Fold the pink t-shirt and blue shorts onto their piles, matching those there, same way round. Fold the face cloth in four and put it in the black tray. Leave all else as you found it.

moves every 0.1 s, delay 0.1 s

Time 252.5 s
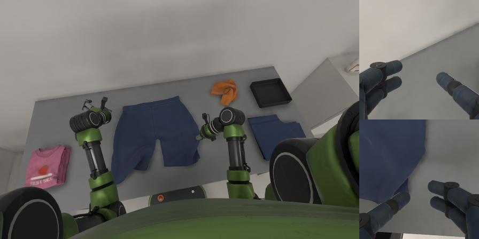C563 R533699325498599512594498534023t500480645i512519646m488521646e553652238 L400674357448547572571570506043t500531645i512470647m488470647e444654237

R498508489496503499500t500502500i500498500m500499500 L517493511500518515500
R498508490497502499500t500507498i500494499m500495499 L517493510500518515500
R497508490497502499500t500502500i500498500m500496500 L518494510500518514500
R497508490497502500500t500503499i500498499m500497499 L519494509499518514500
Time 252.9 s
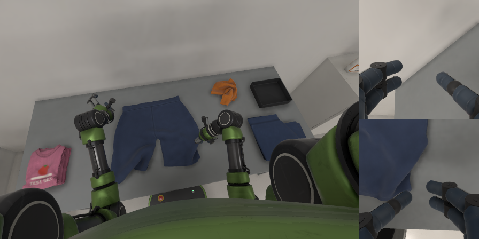C563 R532702321499600508595499532017t500484645i512516646m488519646e553652237 L406672362457538582557582492043t500531645i512470647m488470647e444654237

R497508490497502500500t500498501i500501500m500500501 L520494509499518514500
R498508491497502500500m500499501 L521495508499518515500
R498508492498502500500t500499501i500500501 L521495507500518515500
R498509492498502500500t500502499i500499500m500499499 L522496506500518514500
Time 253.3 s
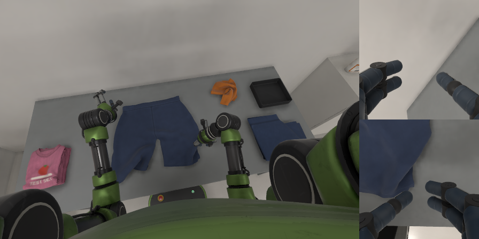C563 R531705318499600504596500529017t500483645i512516646m488517647e554651235 L413670365469533589539590481043t500531645i512470647m488470647e444654237

R497509492t500501500i500500501m500498499 L523497505499518514500t500499500i500501500m500501500
R497509492498501500500t500502499i500499499m500497499 L523498504499518514500
R497509493t500499500i500499500m500500501 L523498504499518514500
R498509494499501500500t500502500i500498500m500499500 L523499503499518514500
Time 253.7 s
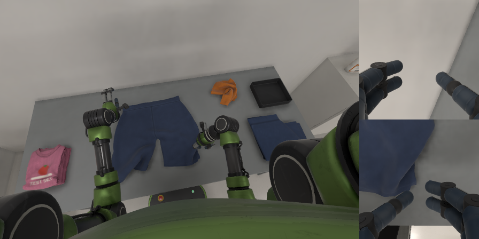C563 R530708316499600502596500528014t500484645i512516646m488515646e554651234 L421669368484529594519595474042t500530645i512471647m488471647e444654237

R498509494499501500500t500506498i500494498m500496498 L523499503499518514500
R498506495t500499501i500499500m500499500 L518500501499514511500
R499503497t500498501
hold
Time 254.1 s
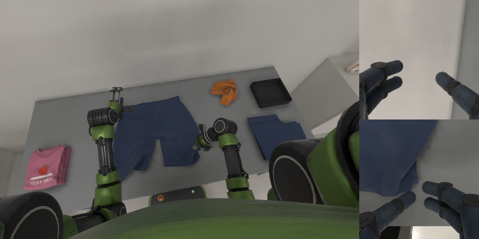C563 R529711314500600500596500527010t500486645i512513646m488514646e555651233 L428669369498529596499596471042t500530645i512471647m488471647e444654237

L501499499
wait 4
R499500499
hold
hold
